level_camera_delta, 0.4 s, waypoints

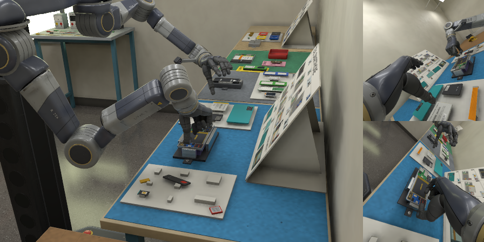R 14 473 943, 5 100 1, 36 -3 93, 18, tips 17 24 106, 17 70 108, 7 44 74, -10 41 65, -22 39 59. L 107 411 1250, 22 64 -74, -19 77 61, 96, tips 15 12 123, 21 -106 124, 4 -106 125, -13 -107 122, -28 -104 102. Base. Camera 528, -2 40 91, 100 4 0

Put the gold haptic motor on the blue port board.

R440499437500545503499t500500500i500500500m500500500r500500500l500500500 L500500500 B500500500
